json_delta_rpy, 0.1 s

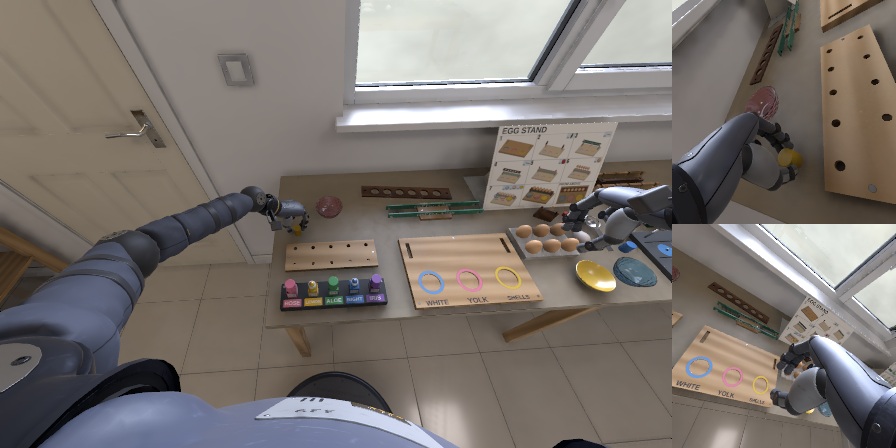R 439 -381 1142, 0 0 -100, 100 0 0, 29, tips 15 25 124, 23 69 125, 6 69 125, -10 40 66, -22 39 59. L 610 224 811, 0 -1 -100, -67 74 0, 21, tips 15 -25 125, 24 -61 126, 6 -62 125, -10 -40 66, -22 -40 59. Base. Head 9 53. Camera 124 11 1505, 60 9 -79, 15 -99 0

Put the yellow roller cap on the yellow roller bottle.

{"left": {"position": {"x": 0.1, "y": 0.2, "z": 0.8}, "grip": 0.05, "index": {"index_x": -0.2, "index_y": 1.0, "index_z": -0.2}}}
